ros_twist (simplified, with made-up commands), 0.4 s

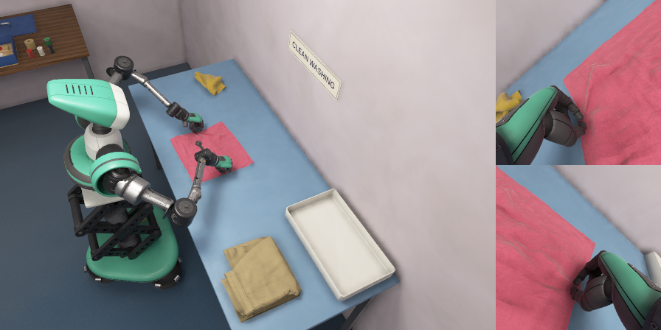R 543 -126 813, 2 0 -100, 100 7 2, 0, tips 16 37 122, 16 56 124, 7 44 67, -10 41 59, -21 41 54. L 515 192 813, 1 0 -100, -100 -7 -1, 0, tips 16 -37 122, 16 -56 123, 7 -43 67, -10 -41 60, -21 -40 54. Base. Camera 124 -1248 2320, 28 57 -77, 91 -42 2

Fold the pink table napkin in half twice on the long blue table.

right_twist: {linear: {x: 0.001, y: -0.002, z: 0.001}, angular: {x: 0.00, y: 0.00, z: 0.00}}
right_gripper: {position: 0.016}
right_thumb: {thumb_x: -0.003, thumb_y: -0.017, thumb_z: 0.002}
right_index: {index_x: -0.003, index_y: 0.017, index_z: 0.000}
right_middle: {middle_x: -0.002, middle_y: 0.003, middle_z: 0.015}
right_ring: {ring_x: 0.000, ring_y: -0.001, ring_z: 0.011}
right_little: {little_x: -0.001, little_y: 0.000, little_z: 0.003}
left_twist: {linear: {x: 0.000, y: 0.000, z: 0.000}, angular: {x: 0.00, y: 0.00, z: 0.00}}
left_gripper: {position: 0.015}
left_thumb: {thumb_x: 0.001, thumb_y: 0.014, thumb_z: 0.002}
left_index: {index_x: -0.002, index_y: -0.015, index_z: 0.002}
left_middle: {middle_x: -0.002, middle_y: -0.003, middle_z: 0.014}
left_ring: {ring_x: 0.000, ring_y: -0.001, ring_z: 0.007}
left_little: {little_x: -0.001, little_y: 0.001, little_z: 0.004}
cmd_vel: {linear: {x: 0.000, y: 0.000}, angular: {z: 0.000}}
